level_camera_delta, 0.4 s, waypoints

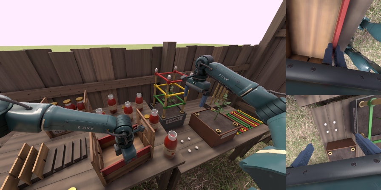R 291 300 468, 0 100 -1, -34 1 94, 110. L -68 467 232, 0 100 0, 47 0 -88, 7. Base. Camera 564, 0 50 86, 100 0 0

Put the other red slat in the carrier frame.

R500500500 L500508498500499500493 B499500500
